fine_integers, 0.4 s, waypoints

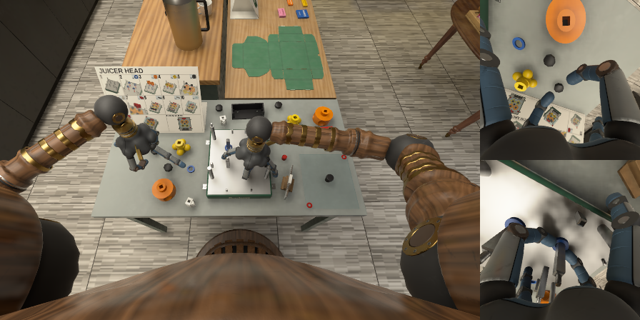R 475 -40 51, 2 6 -100, -94 33 0, 26, tips 0 -23 163, 116 0 177, 0 23 164, -117 0 177. L 481 357 128, 0 0 -100, -95 32 0, 41, tips 0 30 163, 146 0 158, 0 -30 163, -144 0 160. Base. Head 0 64. Camera 98 2 886, 44 0 -90, 0 -100 0
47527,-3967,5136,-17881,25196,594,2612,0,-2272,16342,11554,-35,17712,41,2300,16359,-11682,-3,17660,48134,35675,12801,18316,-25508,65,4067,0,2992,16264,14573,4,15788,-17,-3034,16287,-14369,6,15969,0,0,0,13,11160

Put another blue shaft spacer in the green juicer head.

47518,-3950,5123,-17881,25192,586,3539,0,-2803,16354,12200,-34,17416,40,2801,16363,-12263,-3,17370,48128,35671,12802,18317,-25512,64,4047,0,3003,16267,14493,5,15827,-17,-3046,16281,-14643,6,15707,-3,-8,-3,9,11160
